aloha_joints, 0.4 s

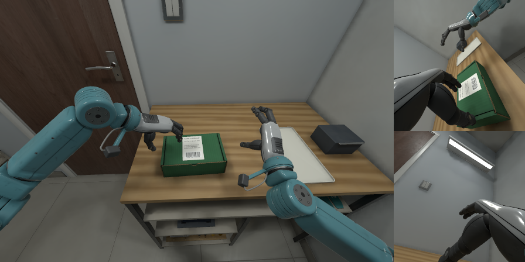R joints 23 41 -40 135 132 59 -88, 537 -183 191, 89 19 -43, 46 -30 83, 96, tips 15 -12 123, 21 105 124, 4 106 125. L joints 65 35 -44 114 66 -75 -11, 522 83 149, 21 -5 -98, -36 92 -13, 70, tips 15 -5 125, 21 -90 126, 4 -89 126. Torso joints 219. Base. Head -2 42. Camera 189 -3 499, 74 -3 -67, -4 -100 0
[1.139, 0.610, -0.776, 1.982, 1.153, -1.308, -0.192, 0.73, 0.015, -0.005, 0.125, 0.021, -0.090, 0.126, 0.004, -0.089, 0.126, 0.406, 0.710, -0.691, 2.364, 2.310, 1.038, -1.527, 1.00, 0.015, -0.012, 0.123, 0.021, 0.105, 0.124, 0.004, 0.106, 0.125, 0.219, 0.000, 0.000, 0.000, -0.039, 0.737]

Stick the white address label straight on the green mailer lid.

[1.074, 0.826, -0.597, 2.067, 1.277, -1.266, -0.167, 1.00, 0.015, 0.012, 0.124, 0.021, -0.106, 0.124, 0.004, -0.106, 0.126, 0.405, 0.710, -0.691, 2.364, 2.309, 1.039, -1.528, 1.00, 0.015, -0.012, 0.123, 0.021, 0.105, 0.124, 0.004, 0.106, 0.125, 0.219, 0.000, 0.000, 0.000, -0.040, 0.737]
